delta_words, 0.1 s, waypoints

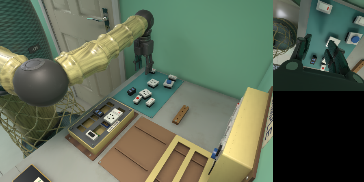R 19 449 723, -1 100 -1, 80 0 -60, 50. Camera 1321, -2 64 77, 100 4 0

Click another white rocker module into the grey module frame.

R right 32 down 6 away 61 tipright 1
